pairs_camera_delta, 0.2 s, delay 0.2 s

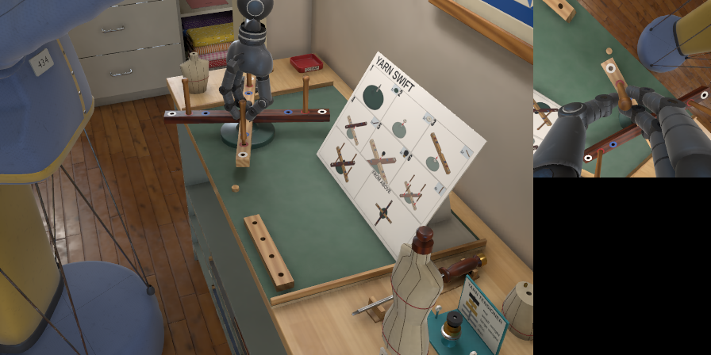R -50 -158 1372, -10 80 59, -83 -39 39, 1, tips 0 -14 176, 15 14 178, -15 4 175. Camera 862, -2 -80 -60

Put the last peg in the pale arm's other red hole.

position x=+0 y=+7 z=+4 grip=-1 thumb thumb_x=+0 thumb_y=+7 thumb_z=-3 index index_x=+0 index_y=-9 index_z=-3 middle middle_x=+0 middle_y=+0 middle_z=+0
